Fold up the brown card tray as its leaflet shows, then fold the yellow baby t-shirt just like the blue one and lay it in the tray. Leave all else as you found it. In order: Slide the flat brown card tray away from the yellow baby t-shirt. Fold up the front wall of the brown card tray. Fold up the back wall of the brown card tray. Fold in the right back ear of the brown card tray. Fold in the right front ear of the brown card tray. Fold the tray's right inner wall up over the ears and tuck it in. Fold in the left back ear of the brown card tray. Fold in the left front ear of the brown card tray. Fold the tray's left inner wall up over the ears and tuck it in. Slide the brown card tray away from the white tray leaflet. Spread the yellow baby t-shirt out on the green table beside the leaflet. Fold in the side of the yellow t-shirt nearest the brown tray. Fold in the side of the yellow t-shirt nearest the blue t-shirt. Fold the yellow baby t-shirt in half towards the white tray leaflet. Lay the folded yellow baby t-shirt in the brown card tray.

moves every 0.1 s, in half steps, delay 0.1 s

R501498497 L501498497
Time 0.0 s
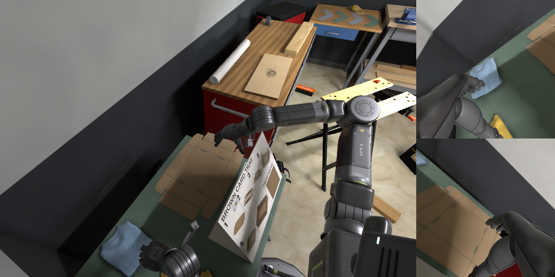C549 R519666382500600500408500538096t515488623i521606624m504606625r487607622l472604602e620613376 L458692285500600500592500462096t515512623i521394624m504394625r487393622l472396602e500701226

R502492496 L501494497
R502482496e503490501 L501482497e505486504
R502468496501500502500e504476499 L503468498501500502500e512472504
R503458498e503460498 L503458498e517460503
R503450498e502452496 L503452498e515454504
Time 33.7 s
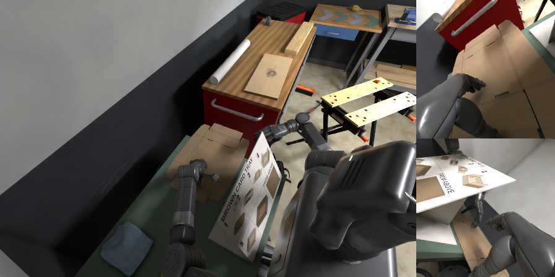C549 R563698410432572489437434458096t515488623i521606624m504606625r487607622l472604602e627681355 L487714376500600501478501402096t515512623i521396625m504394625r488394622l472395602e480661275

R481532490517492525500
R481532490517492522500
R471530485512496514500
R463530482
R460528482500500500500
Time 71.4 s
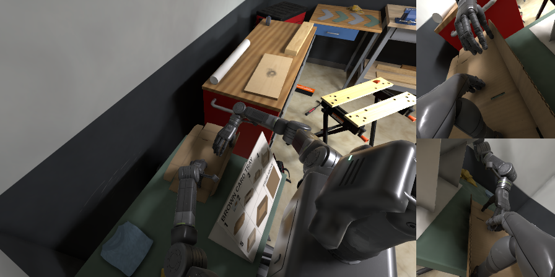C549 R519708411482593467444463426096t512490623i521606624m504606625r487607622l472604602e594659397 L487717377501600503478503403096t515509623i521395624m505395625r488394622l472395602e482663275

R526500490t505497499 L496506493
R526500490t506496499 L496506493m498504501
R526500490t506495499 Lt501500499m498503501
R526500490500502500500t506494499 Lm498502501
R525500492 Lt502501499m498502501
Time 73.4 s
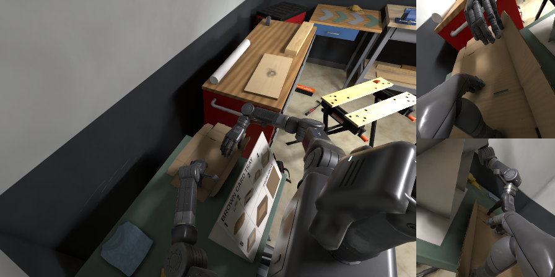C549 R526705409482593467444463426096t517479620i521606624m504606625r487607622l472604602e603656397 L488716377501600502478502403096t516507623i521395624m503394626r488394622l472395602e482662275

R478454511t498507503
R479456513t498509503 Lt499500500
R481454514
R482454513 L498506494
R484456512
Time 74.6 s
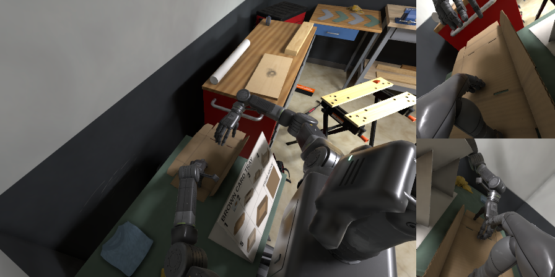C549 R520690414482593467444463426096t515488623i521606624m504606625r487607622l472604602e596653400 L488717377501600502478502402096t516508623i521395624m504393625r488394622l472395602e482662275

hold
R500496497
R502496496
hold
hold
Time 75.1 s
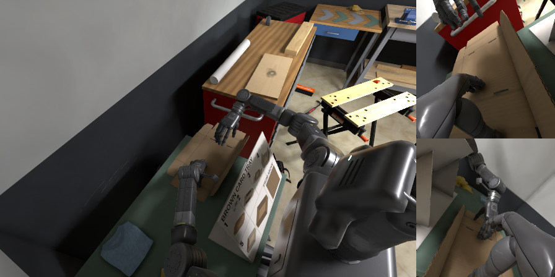C549 R520690414482593467444463426096t515488623i521606624m504606625r487607622l472604602e597653400 L487716377501600502478502402096t515508623i521395624m504393625r488394622l472395602e481662275

Lm499503501
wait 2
Rt501501501i500501500
Rt519512503i501507497m500504500r500501500
Rt549541496i502517492m500514497r499509497l499502499
Rt559571478i504532479m500534488r498516493l495508495
Rt537589458i505530478m500534485r496530483l491514489
Rt494581454m501529482l490515486 Lm499503500
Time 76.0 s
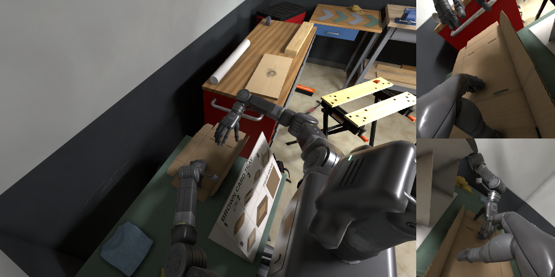C549 R520690414482593467444463426077t573537614i524627613m504630619r486619617l469609600e597653400 L487716377501600502478502402096t515508623i521395624m504393625r488394622l472395602e481662275

Rt477551470r497520484l493510490
Rt482521488m500508492l496505493
Rt492505498i499494504m500499501r499504495l498503496 L498504494
Rt501499501i498471511m500478513r501489507l500498501
Rt504496502i497452505m500451515r503464515l503481510 Lm500503501
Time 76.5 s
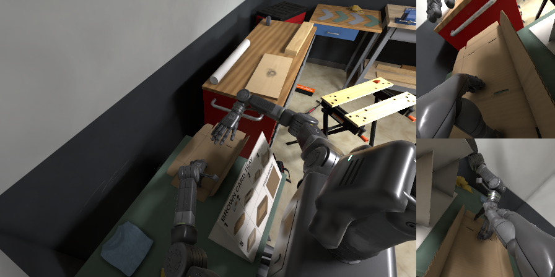C549 R520690414482593467444463426025t558602576i526634607m504650606r483643599l461620589e597653400 L487717377501600502478502402096t515508623i521395624m504394625r488394622l472395602e481662275

Rt504496503i498454496m500443504r504446509l506462508
Rt505495503i499474491m500459496r503453500l506457501 Lt500499500
Rt504497501r501470492l504469492
Rt503498501i500495497m500492496
Rt501499500r500495497l501495496 Lt500501500
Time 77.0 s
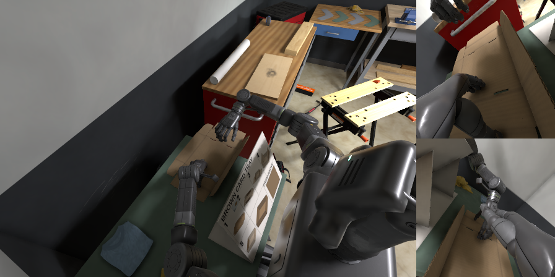C549 R520690414482593467444463426000t564596579i523583607m505588614r487581607l468572594e597653400 L487717377501600502478502402096t515508623i521395624m504393625r488394622l472395602e481662275

Ri500498498l500498498
hold
hold
hold
Lt500499500
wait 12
Lt501499500
hold
Lm500504501
hold
hold
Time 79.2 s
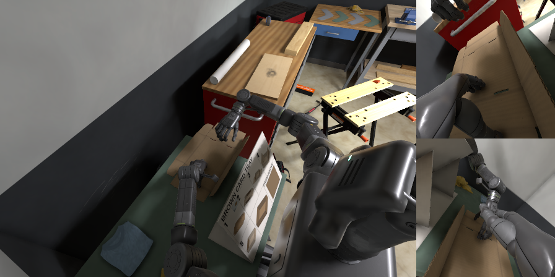C549 R520690414482593467444463426000t564596580i523580605m504584611r487579606l468568591e597653400 L487717377501600502478502402096t516508623i521395624m504394625r488394622l472395602e481663275

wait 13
Lt500499500
R497500497500502497500e500492503
R490502495499504496500e495492504
R482504495500506494500e493496504
R476508494499510493500e490498504 L499506496t500499501
R471512494499512490500e486496505
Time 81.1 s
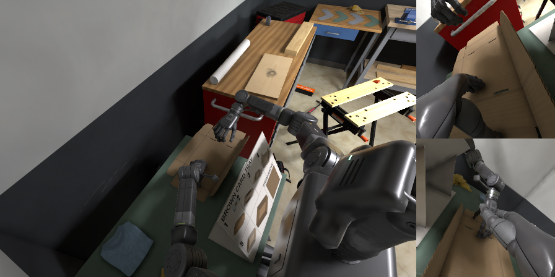C549 R517691413484593468439465429000t564596580i523580605m504584611r487579606l468568591e595651401 L487717377501600502478502402096t516508623i521395624m504394625r488394622l472395602e481663275

R465514494498516489500e483494505
R458518492498518486500e480494504 L498504494
R455518492498520486500e477492507 Lm500503501
R452522491500524484500e475494508 L498506494
R451522493500526484500e480488507 Lt499500500
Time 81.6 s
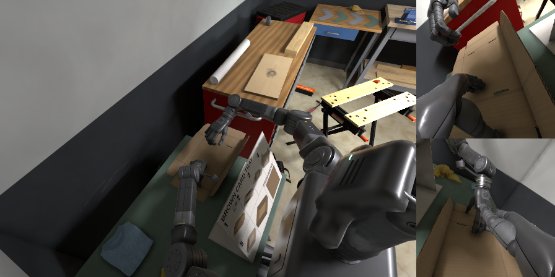C549 R506697412491594468423473442000t564596580i523580605m504584611r487579606l468568591e590650402 L487716377501600502478502402096t516508623i521395624m504394625r488394622l472395602e481662275

R449524494501528483500e474486510 L498504494
R449524500501530483500e473482508
R449524502501532483500e470482508
R453522507504534486500e475478508
R455524510505536488500e478476509
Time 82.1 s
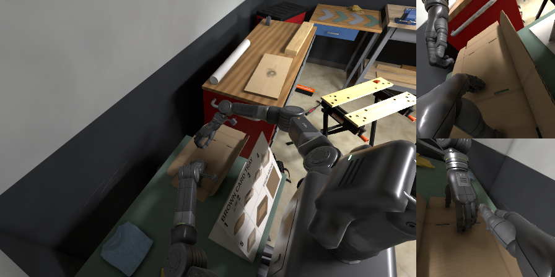C549 R493704412498595470407487466000t564596580i523580605m504584611r487579606l468568591e582645405 L487716377501600502478502402096t516508623i521395624m504394626r488394622l472395602e481662275

R459520514506536489500e478474509
R465518520506536489500e477474507
R467514526508538493500e480470507
R471512534507538496500e481470506 Lt500500499
R476508537509536498500e484470506
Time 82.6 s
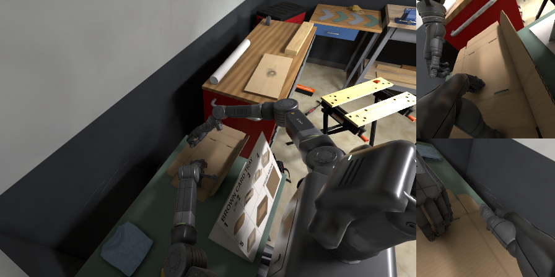C549 R483709419496597476400496499000t564596580i523580605m504584611r487579606l468568591e576637406 L487716377501600502478502402096t516508623i521395624m504394626r488394622l472395602e482662275

R482504540510534499500e484468506 Lm499503501
R487498543510532502500e488468505 Lt500499501
R490492546510532505500e490470504 Lt500500501
R493490546508530506500e491472502 Lt500502501m499502500
R497486545509526508500e493474504 Lm499502500
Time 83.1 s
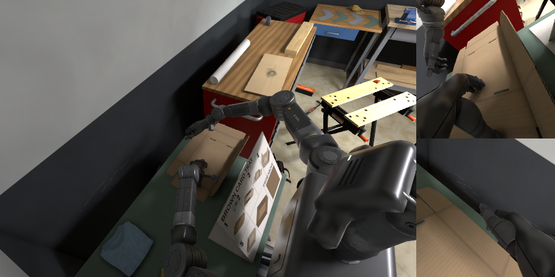C549 R479709432488598485404493528000t564596580i523580605m504584611r487579606l468568591e572629408 L487716377501600502478502402096t516508623i521395624m504394626r488394622l472395602e481662275

R501486544509524508500e493476504 Lt500503499
R503484540507520508500e496476501
R502482536507518508500e496482501
R502482530507514508500e498486501
R503484524505512506500e500488500
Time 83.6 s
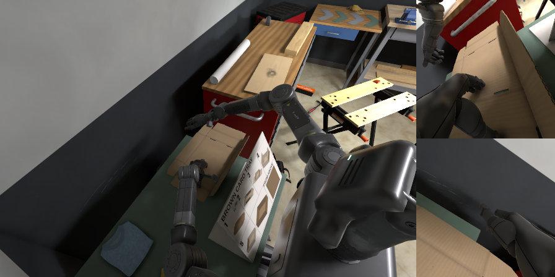C549 R479706443479598494412484544000t564596580i523580605m504584611r487579606l468568591e571623408 L487717377501600502478502403096t516510623i521395624m504394625r488394622l472395602e481663275

R505488517504510505500 Lt500499500
R504490510 L499504496
R503494503501502502500 Lt500498501
Lt500497501
R500496497
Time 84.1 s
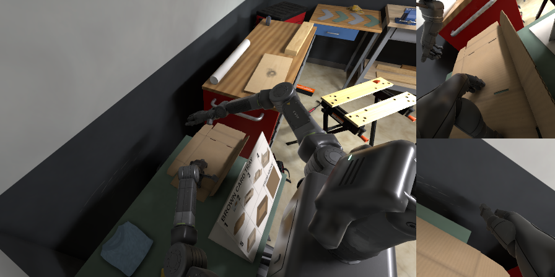C549 R479704447476597497414481548000t564596580i523580605m504584611r487579606l468568591e571622408 L487717377501600502478502402096t515510623i521395624m504394625r488394622l472395602e482662275

Lt500498500
hold
Lm500501501
hold
R502496493
Lt500498501
hold
Lm499501501
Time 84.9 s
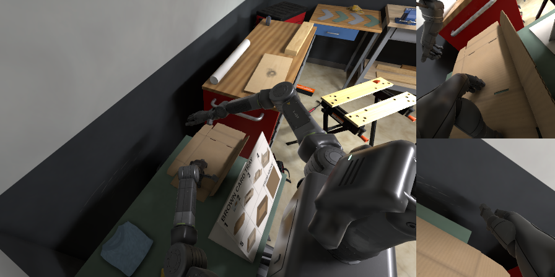C549 R479704446476597497414481548000t564596580i523580605m504584611r487579606l468568591e571621408 L487716377501600502478503402096t516509623i521395624m504394625r488394622l472395602e482662275

Lt500499500
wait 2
L498508494
L499514496m499501500
L499518496
L498522494
Lm500499500
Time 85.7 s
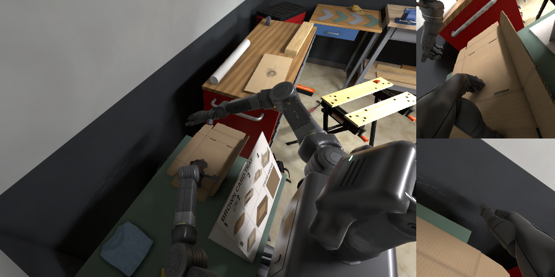C549 R479704446476597497414481548000t564596580i523580605m504584611r487579606l468568591e571621408 L487717377501600503478503402096t515510623i521395624m504395625r488394622l472395602e482662276

L498524491
L498526491m500498501
hold
hold
Lm500497501
hold
hold
Lm500496501
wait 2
Lm500495500
hold
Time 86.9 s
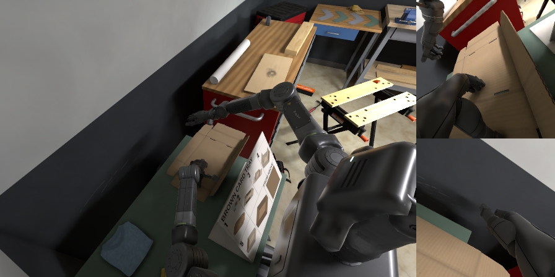C549 R480704446476597497414481548000t564596580i523580605m504584611r487579606l468568591e572621408 L487717377500600503478503402096t515510623i521395624m504395625r488394622l472395602e482662276

Lm500494500
hold
hold
Lt501498501m500494500
Lm500493500
hold
Lt501498500
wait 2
R499498499 L498526491t501497501m500498500
Lt501498500m500499500
Lm500500501
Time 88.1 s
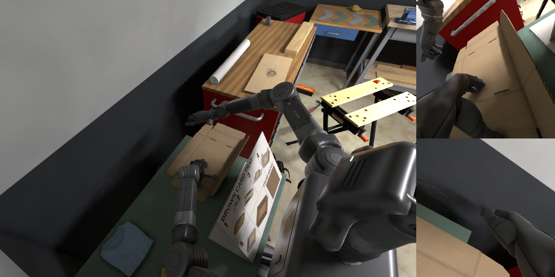C549 R480704446476597497414481548000t564596580i523580605m504584611r487579606l468568591e572621408 L487717377500600502478502402096t515510622i521395624m504390625r488394622l472395602e482662276

Lm500501500
Lt501498501m500501501
Lm500502501
Lm500503501
Lt501497501m500503501
hold
R499502499 Lm500503502
R497514500501502499500 Lm500504502
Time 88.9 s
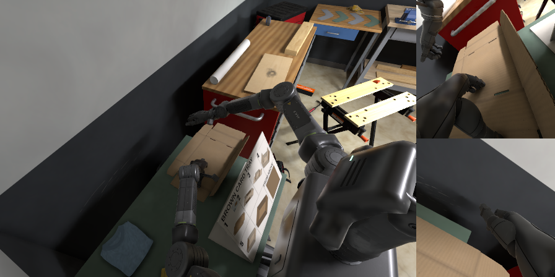C549 R480704446476597497414481548000t564596580i523580605m504584611r487579606l468568591e572622408 L487717378500600502478502402096t515511622i521395624m504391624r488394622l472395602e482662276

R497528500 Lm500505502
R494536500500502500500
R496536501500504500500 Lm500506502
R494532500502506499500
R494530500502506496500 Lm500507502
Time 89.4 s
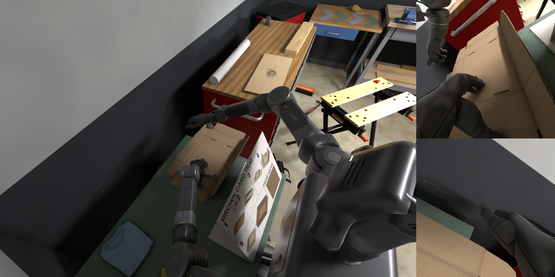C549 R479712447477597498416481550000t564596580i523580605m504584611r487579606l468568591e567626407 L487717378500600503478503402096t515511622i521395624m504391625r488394622l472395602e482662276

R493530498500506497500
R496530498500506497500
R496530498502506496500 Lm500508502
R496526498502506496500
R496516498 Lm500509502
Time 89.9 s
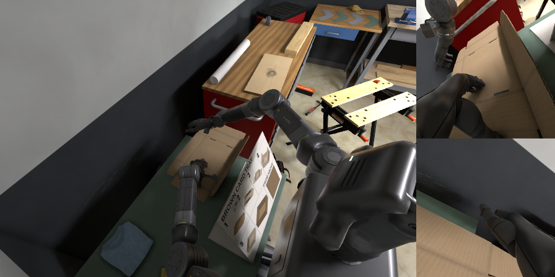C549 R478720447480598500418483555000t564596580i523580605m504584611r487579606l468568591e559628405 L487717378500600503478503402096t515511622i521395624m504391625r488394622l472395602e482662276

hold
hold
Lm500510502
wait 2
R497500497 Lm501511502
hold
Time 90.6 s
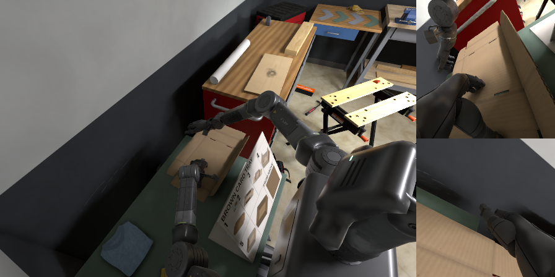C549 R477722447480598500418483555000t564596580i523580605m504584611r487579606l468568591e558629405 L488717378500600503478503403096t515511622i521395624m504392625r488394622l472395602e482662276

hold
L498528489m500512502
Lt500496500m500512502
hold
Lt500496501
R499500498 Lm501513502
R499508498
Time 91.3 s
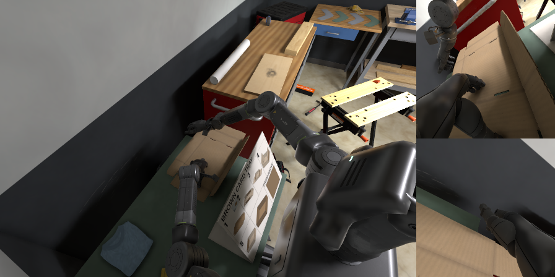C549 R477722447480598500418483555000t564596580i523580605m504584611r487579606l468568591e558629405 L488717378500600503478503402096t515513622i521395624m504393625r488394622l472395602e482662276

R499512498
R499514496499502501500 Lm501512503
R500514494
R507514493
R512512492 Lm501513503
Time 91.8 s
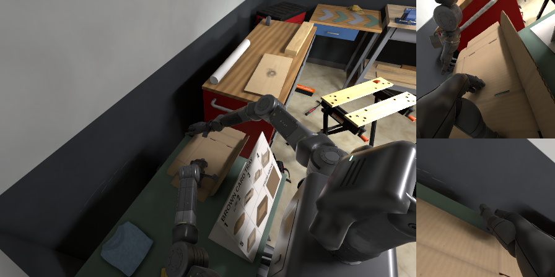C549 R477726447480598500419483556000t564596580i523580605m504584611r487579606l468569591e559633404 L488717378500600503478503402096t515512622i521395624m504393625r488394622l472395602e482662276

R515514490497502500500 L497528487
R518516487496502501500
R522516486495500504500 Lm500513502
R524512484498500507500l501496499 Lm499513502
R525510486497500508500l501495499 Lm498513502
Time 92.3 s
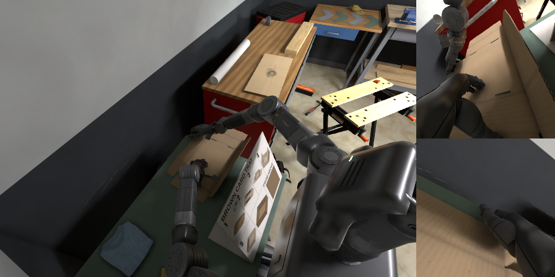C549 R482729444477597498419482556000t564596580i523580605m504584611r487579606l468572592e564635405 L488717378500600504478504403096t514513622i521395624m506395625r488394622l472395602e482662276

R519506488497500508500l501495499 Lt501495501
Rl501494499 Lm497510502
Rl501494499 Lm497508502
Rl501493498 Lt503495501m496507502
hold
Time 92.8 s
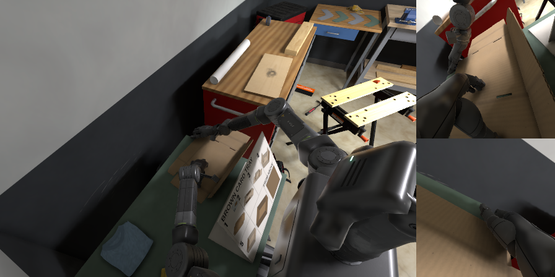C549 R484729443473596497420480556000t564596580i523580605m504584611r487579606l468571592e570638406 L488717378500600504477504403096t513513622i521395624m506397625r488394622l472395602e482663275

Lm495506502
Rl502493497 Lt504495501m495505502
R503502497500502500500l502492497 Lm494505502
Lm494504502
R500502497 Lt504495501m495503502
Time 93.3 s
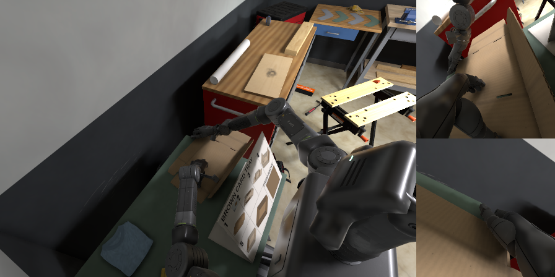C549 R484729443473596496420480556000t564596580i523580605m504584611r487579606l468569592e570638406 L488717378500600504476504403096t514513622i521395624m505397625r488394622l472395602e482663275

hold
Rl502493497 Lt505495501m495502502
Lt505496501m495501502
Lm495501502
Rl501494497 L494528490t505496501m495501501
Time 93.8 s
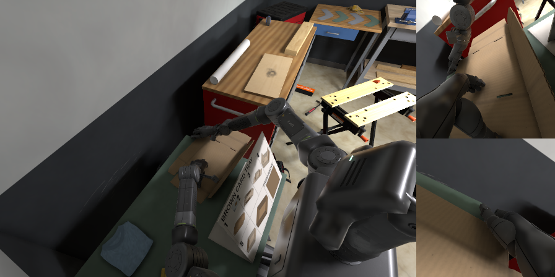C549 R484729443473596496420480556000t564596580i523580605m504584611r487579606l469568591e570638406 L488717378501600504476504403096t514512622i521395624m504397626r488394622l472395602e482663275

Lm495500501
Lm495500501
Rl501495497 Lt505496501m497500501
Lm497500501
Rl501496497 Lm498499501
hold
Lm498499501
Rl500496498 Lt505497501m498499501
hold
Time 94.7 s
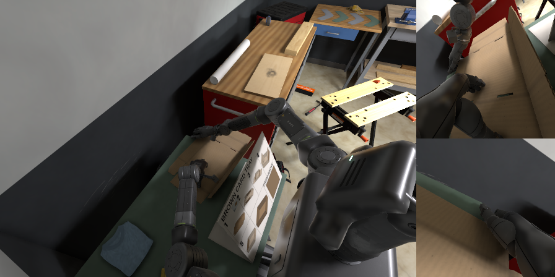C549 R484729443473596496420480556000t564596580i523580605m504584611r487579606l469567590e570638406 L488717377500600504477504403096t515512622i521395624m503395626r488394622l472395602e482662275

Rl500497499 Lm498498501
Rl501497499 Lm499498501
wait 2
Rl501498499 Lt505497501
Rl501498500 Lm498498500
hold
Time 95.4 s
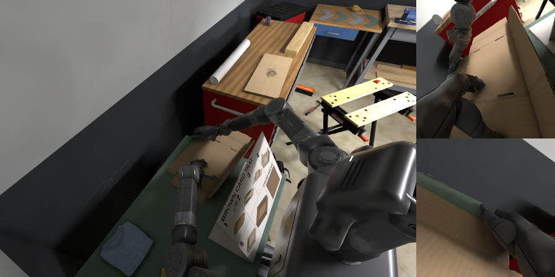C549 R484729443473596497420480556000t564596580i523580605m504584611r487579606l469568590e570638406 L487717377500600504477504403096t515511622i521395624m504394626r488394622l472395602e482662275

R496500498 Lt504497500m499497500
R491498502
R485496508l500499500 Lt504497501
R482496510 Lt503497501
R484496509l499502501
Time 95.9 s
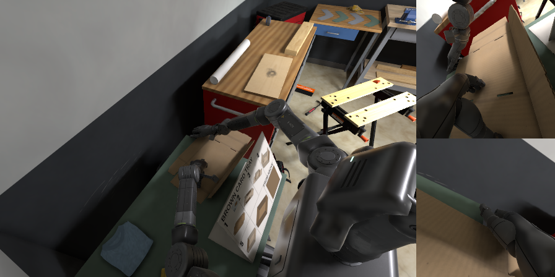C549 R482729444473596497420480557000t564596580i523580605m504584611r487579606l469566590e569641405 L487717377500600503477503403096t515511622i521395624m504394625r488394622l472395602e482662276

hold
R497498503l499502500
Rl500501500
Rl500501500
Lm499498501
